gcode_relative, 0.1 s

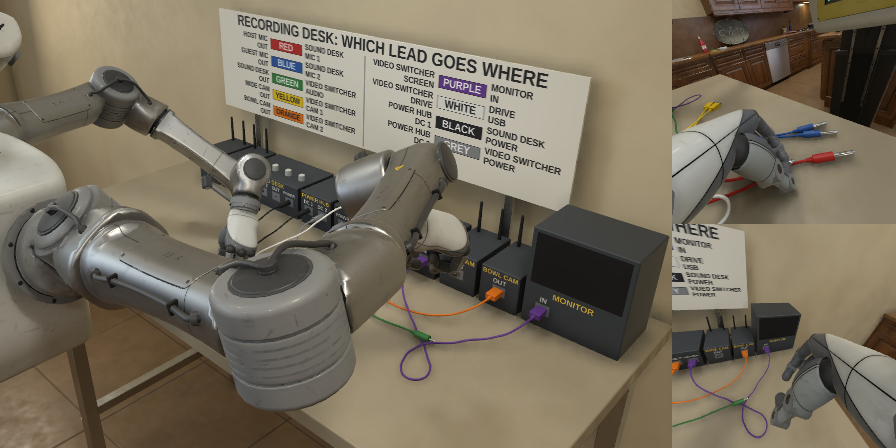R 499 -444 1092, 27 33 -91, 77 -64 0, 10, tips 17 32 122, 18 69 124, 7 47 80, -11 43 71. L 485 64 865, -36 20 -91, 48 88 0, 0, tips 18 -43 122, 20 -57 123, 7 -49 68, -11 -47 60. Base. Camera -238 -936 1609, 65 60 -45, 68 -73 0

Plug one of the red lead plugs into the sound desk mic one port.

T1 G91 G1 X0.0 Y-0.3 Z-0.2 A0.0 B0.0 C0.0 S9.8
T2 G91 G1 X-1.4 Y0.3 Z0.0 A0.0 B0.1 C0.6 S0.0
